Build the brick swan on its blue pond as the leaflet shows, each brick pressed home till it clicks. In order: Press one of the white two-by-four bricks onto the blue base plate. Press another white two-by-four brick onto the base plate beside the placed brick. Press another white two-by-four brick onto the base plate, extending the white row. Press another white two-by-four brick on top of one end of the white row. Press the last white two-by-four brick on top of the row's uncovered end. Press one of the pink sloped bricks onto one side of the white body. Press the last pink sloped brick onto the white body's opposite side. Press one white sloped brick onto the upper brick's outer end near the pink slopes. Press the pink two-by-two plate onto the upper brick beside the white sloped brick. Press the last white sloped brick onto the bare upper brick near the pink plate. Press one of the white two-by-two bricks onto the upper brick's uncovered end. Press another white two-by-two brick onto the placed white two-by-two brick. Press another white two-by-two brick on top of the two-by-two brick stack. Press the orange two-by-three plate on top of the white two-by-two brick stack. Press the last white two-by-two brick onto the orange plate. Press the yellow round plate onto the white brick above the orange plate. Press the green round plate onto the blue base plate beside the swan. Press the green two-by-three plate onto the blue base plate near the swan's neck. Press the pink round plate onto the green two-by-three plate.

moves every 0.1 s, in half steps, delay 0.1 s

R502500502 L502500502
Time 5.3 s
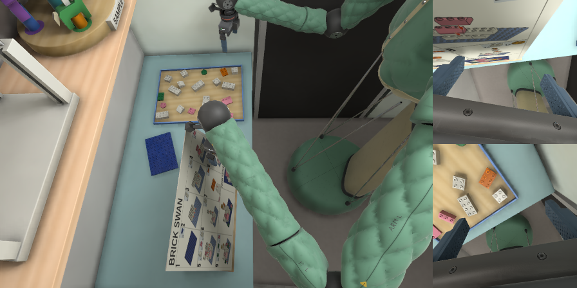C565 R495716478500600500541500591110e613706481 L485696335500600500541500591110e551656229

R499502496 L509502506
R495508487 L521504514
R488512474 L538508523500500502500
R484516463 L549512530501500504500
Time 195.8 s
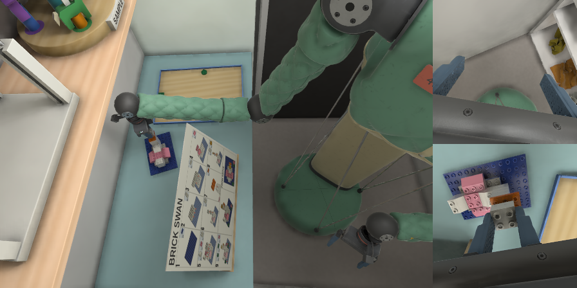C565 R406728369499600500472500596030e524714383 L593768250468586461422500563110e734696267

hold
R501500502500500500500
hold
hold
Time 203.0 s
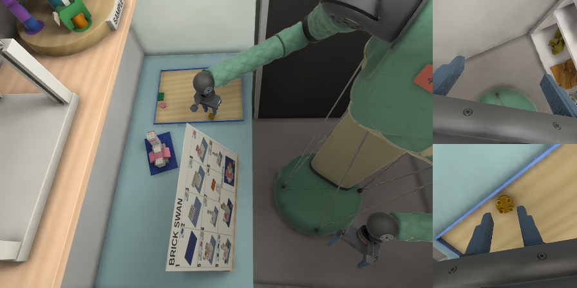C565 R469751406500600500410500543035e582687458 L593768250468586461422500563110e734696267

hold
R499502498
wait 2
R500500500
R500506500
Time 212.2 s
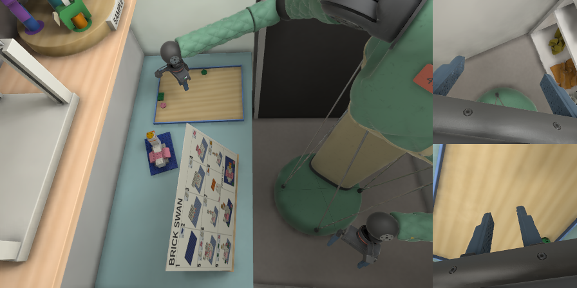C565 R440737436500600500436500577034e556671474 L593768250468586461422500563110e734696267

R551528596500484500500e560472521
R547528593500484500500
R547530593500484500500e559494503
R545530588501484502500e558512488
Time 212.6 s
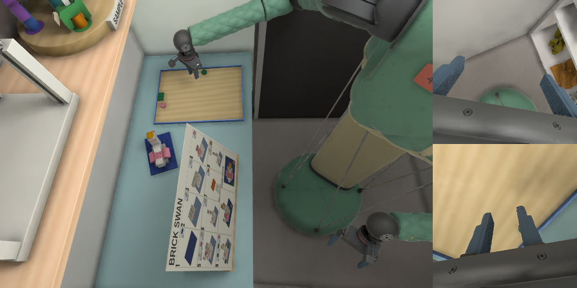C565 R450743457501600499427501569034e569665479 L593768250468586461422500563110e734696267

R542530578501486502500e548506492
R532526560500488500500e529490503
R524526544502492499500e517492504
R511522522
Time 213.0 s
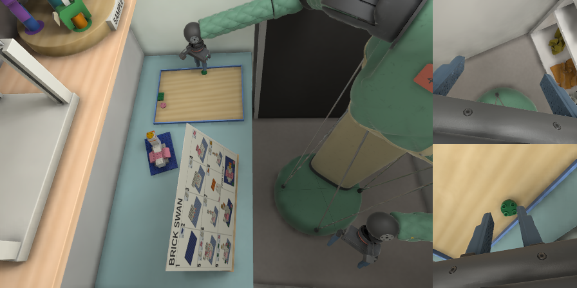C565 R458749472500600499421501561034e579665478 L593768250468586461422500563110e734696267

R506512509
R503504501
hold
hold
hold
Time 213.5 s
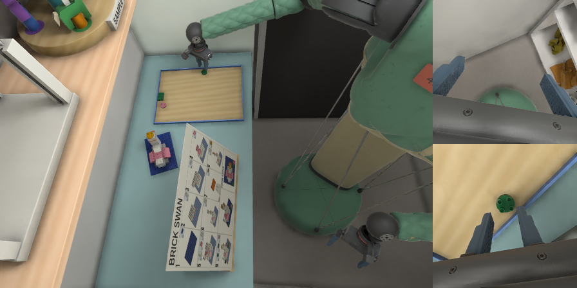C565 R459751474500600500421500561034e580665478 L593768250468586461422500563110e734696267

hold
R498500494
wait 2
R500502500
hold
R501502497
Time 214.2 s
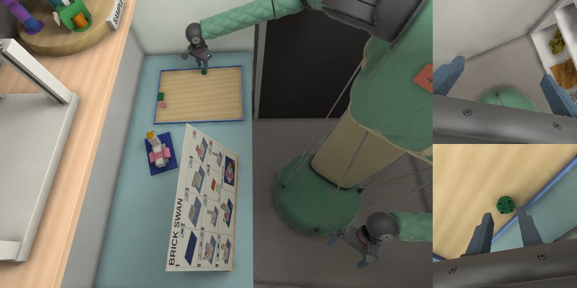C565 R458751474500600500421500561034e579665478 L593768250468586461422500563110e734696267

R502512499
R502524499500498500500
R502530499
R502532499
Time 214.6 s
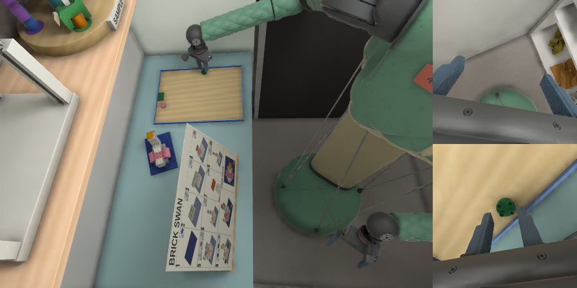C565 R458754474500600500420500560034e579666478 L593768250468586461422500563110e734696267

R499528498
R499520498
hold
R502504499
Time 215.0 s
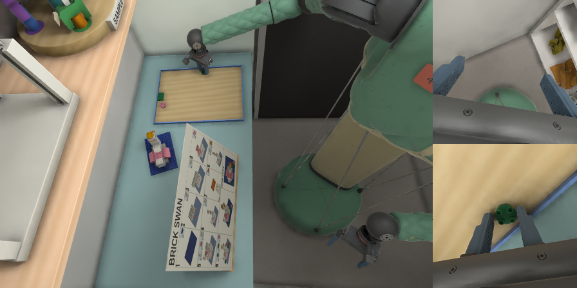C565 R458759474500600500420500560034e578668476 L593768250468586461422500563110e734696267

R502502499500500500466
hold
hold
hold
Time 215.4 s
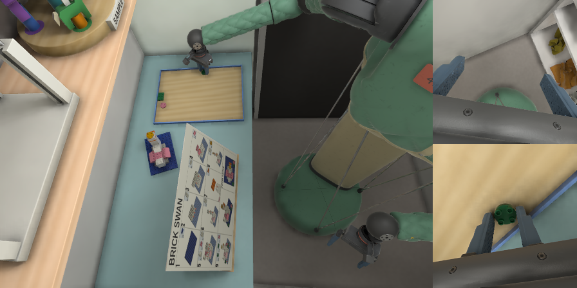C565 R458759474500600500420500560025e578668476 L593768250468586461422500563110e734696267

hold
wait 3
R499484496
R496468491500496500500
R488466464500480500500
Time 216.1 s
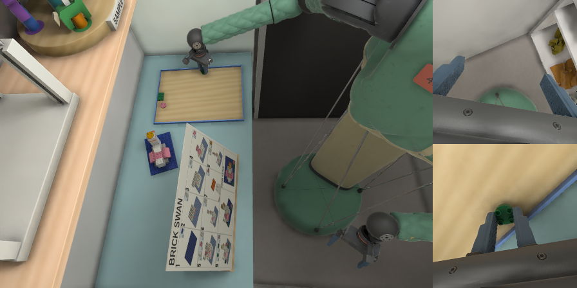C565 R458757474500600500420500560024e578668476 L593768250468586461422500563110e734696267

R477476436500464500500
R467482412500452500500
R464484398500444500500e445484513
R461486391500438500500e436484512
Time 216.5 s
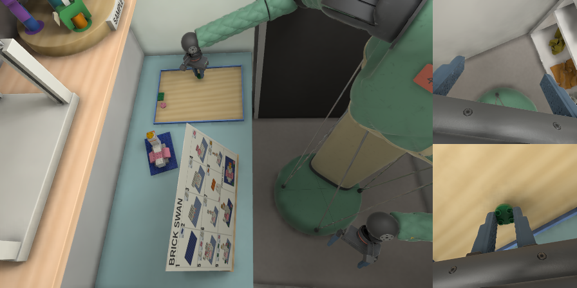C565 R453752459500600500407500536024e573664480 L593768250468586461422500563110e734696267

R462488392500438500500e429484511
R463488394500440500500e422484509
R462488392500440500500e416484505
R461490391497440499500e409482499
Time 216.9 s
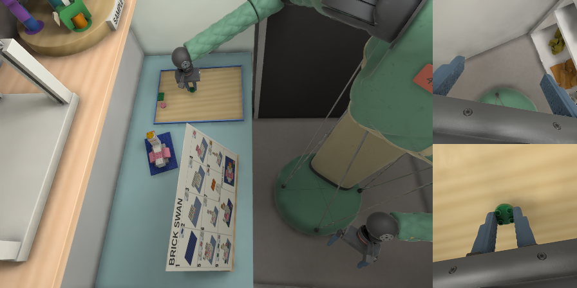C565 R444749437500600501400500491024e558660482 L593768250468586461422500563110e734696267

R460490393497438499500e403482495
R460492393500438500500e399482490
R459492391500438500500e395484483
R458492394500440500500
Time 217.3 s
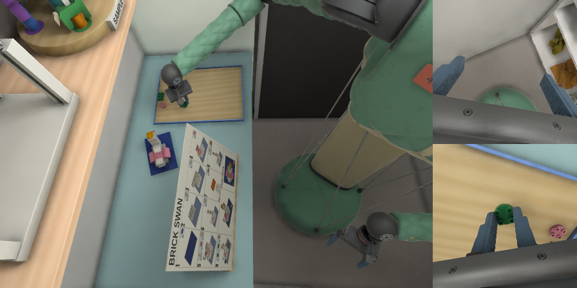C565 R436748414500600501414501448024e537656481 L593768250468586461422500563110e734696267

R459492391498440501500
R463494390498440501500
R468494390500438500500e396484459
R474496390500438500500
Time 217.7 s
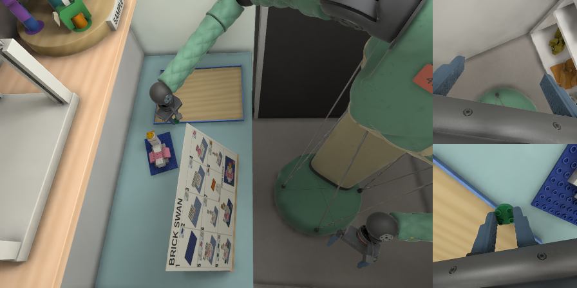C565 R427746391500600501445501416024e515652476 L593768250468586461422500563110e734696267

R481498387499440498500
R489500386497440499500
R497502387498440501500e428506442
R505508386498440501500e438520436
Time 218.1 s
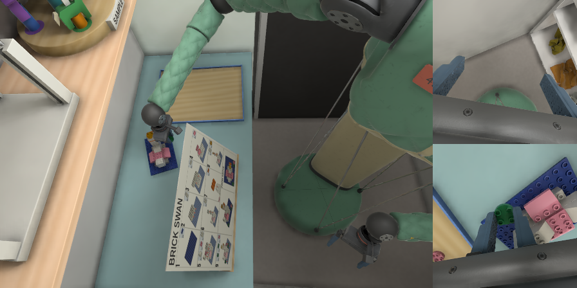C565 R423746368501600501487501401024e494649465 L593768250468586461422500563110e734696267

R509514391500444500500e450530434
R510526410500456500500e468538440
R510536438498470501500e485540452
R507540469497484499500e501534470
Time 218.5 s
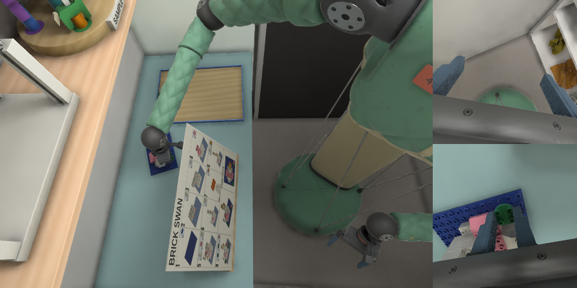C565 R424751347500600502523502403024e483655451 L593768250468586461422500563110e734696267

R505534490
R502520499
hold
R503500501501500502500
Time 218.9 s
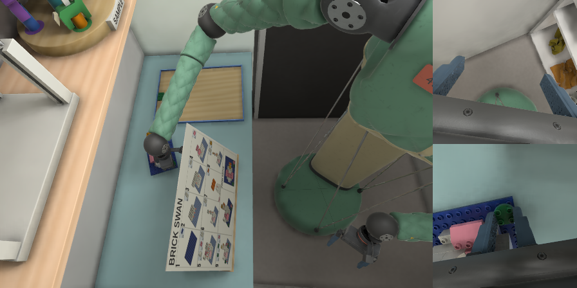C565 R425756344501600501528500404024e483660447 L593768250468586461422500563110e734696267

hold
hold
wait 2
R503500503
hold
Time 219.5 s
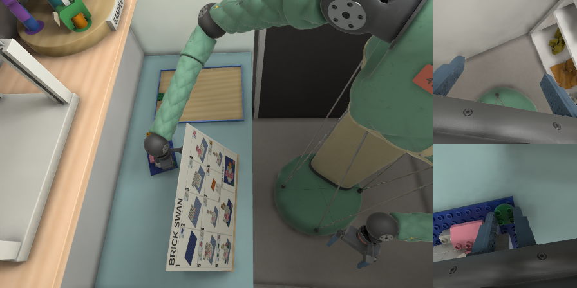C565 R425756344500600501528501404024e483660447 L593768250468586461422500563110e734696267

hold
R503498501
hold
hold
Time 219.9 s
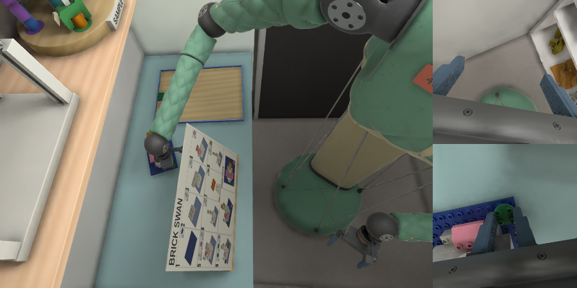C565 R425756345500600501528501404024e483660447 L593768250468586461422500563110e734696267

R504506499
R504510499
R504510500
R503508501
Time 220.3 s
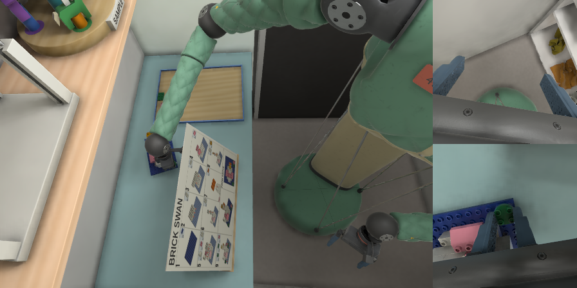C565 R425757345500600501528501404024e484660447 L593768250468586461422500563110e734696267

R503510501
R502512499
R502514499
R503520501
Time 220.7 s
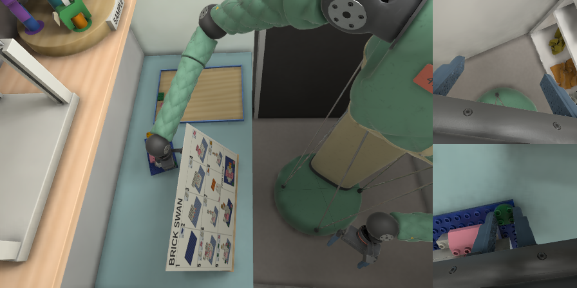C565 R425759345500600501528501404024e484661447 L593768250468586461422500563110e734696267

R503522501
R503524501
hold
R503522501
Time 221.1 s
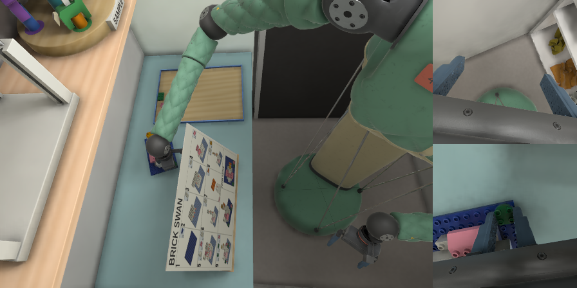C565 R425759345500600501528501404024e484662446 L593768250468586461422499563110e734696267

R503514501
R503504501
R503498501
R503492501
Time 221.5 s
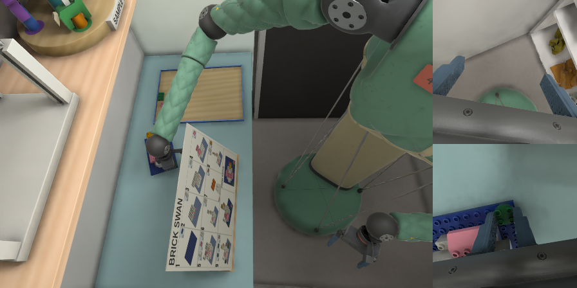C565 R425759345500600501528501404024e484661446 L593768250468586461422500563110e734696267

R503490501
hold
hold
hold
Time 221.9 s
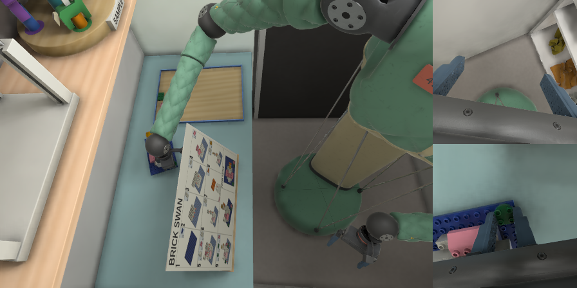C565 R425758345501600501528500404024e483660447 L593768250468586461422500563110e734696267

R502504499
R502508499501500502510
hold
R502502499500500500500
hold
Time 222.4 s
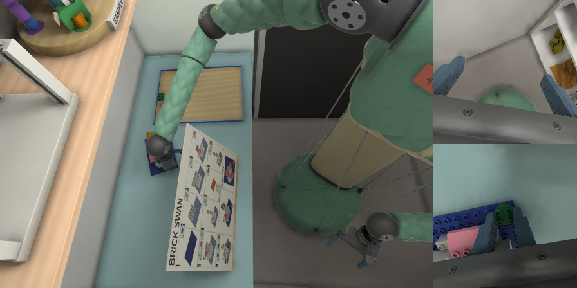C565 R425759345500600501528501404028e484661447 L593768250468586461422500563110e734696267

R503498501
R503482501e500496504
R501464502e495486510
R500446511e491466521
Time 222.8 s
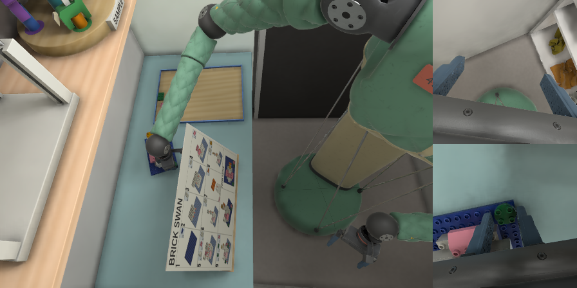C565 R425758345500600501528501404034e484661447 L593768250468586461422500563110e734696267

R497436525500502500500e489450532
R487446559500506500500e495434547
R480466592500508500517e504428559
R474480609500510500500e513430561
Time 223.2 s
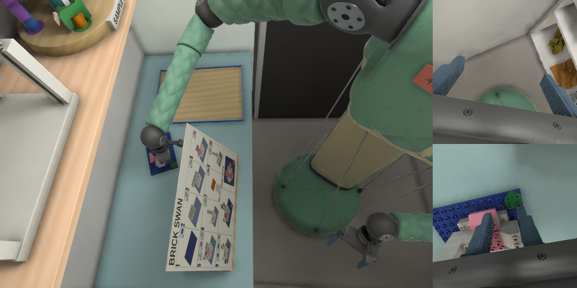C565 R424746351500600501526501403034e482651454 L593768250468586461422500563110e734696267

R475490611500510500500e521444554
R475496611500510500500e528454549
R474500614500510500500e535466546
R474504614500510500500
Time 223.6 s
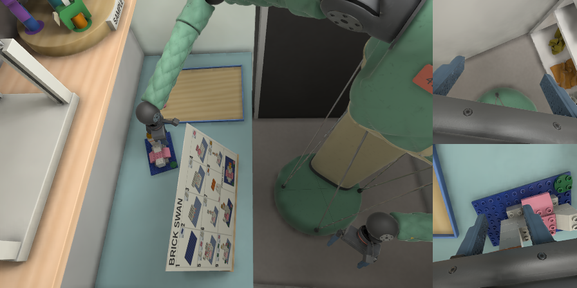C565 R418743374500600500519500402051e486638466 L593768250468586461422500563110e734696267

R476504613500510500500
R474504613501510502500
R474506613501512502500
R473508612500510500500
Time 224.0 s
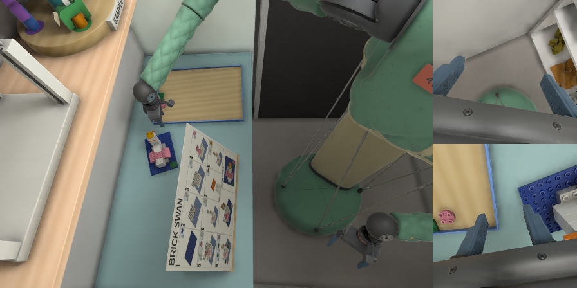C565 R412744398500600500512500401051e495634474 L593768250468586461422500563110e734696267

R474510609500510500500
R475512611503510501500
R475512606503510501500
R479514599500510500500
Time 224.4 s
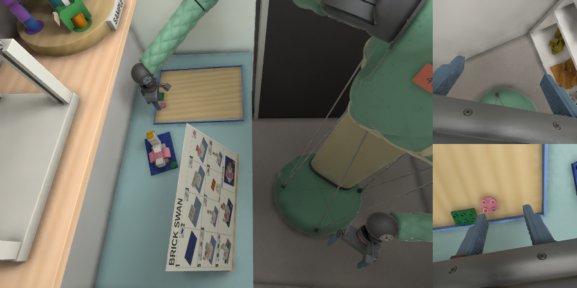C565 R406746421500600500504500400051e501633479 L593768250468586461422500563110e734696267

R483516578500508500500
R489518554
R492518529501502502500
R498512512
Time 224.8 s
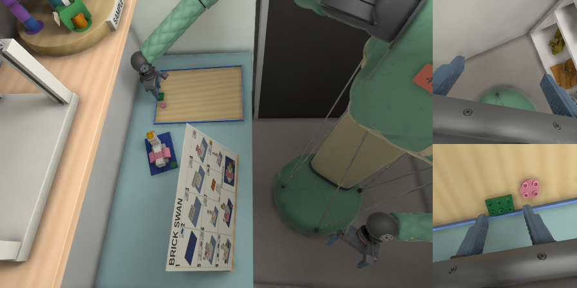C565 R402749438501600500499500400051e504635480 L593768250468586461422500563110e734696267

R501506504
hold
R502500499
hold
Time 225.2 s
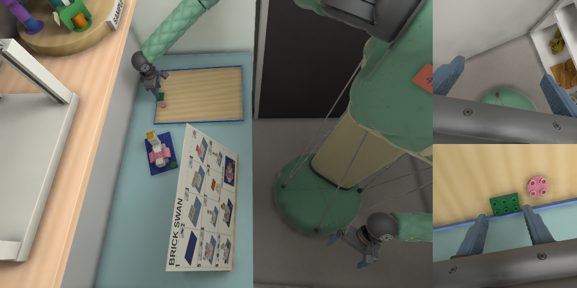C565 R402751440500600500498500400051e504636479 L593768250468586461422500563110e734696267

hold
hold
R501500497
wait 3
R504512500
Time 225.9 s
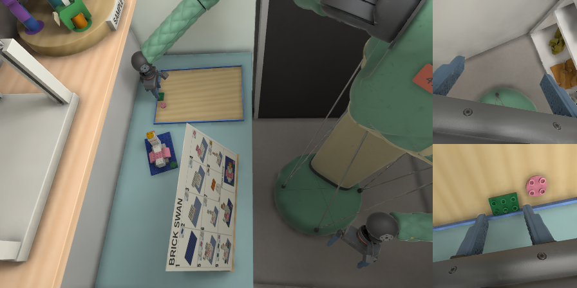C565 R401751439500600500498500400051e504636479 L593768250468586461422500563110e734696267

R504524500
R502530499
R499530498
R502526499
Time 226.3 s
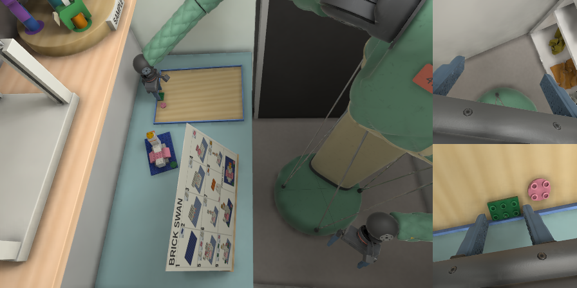C565 R402756439500600500498500400051e503638478 L593768250468586461422500563110e734696267

R502520499
R503510501
hold
hold
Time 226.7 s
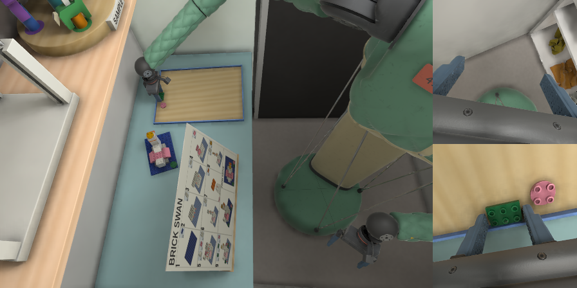C565 R402759440500600500498500400051e503640476 L593768250468586461422500563110e734696267

R502500499500500500460
R502500499500500500460
R502500499500500500460
R502500499500500500460
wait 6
R502484499
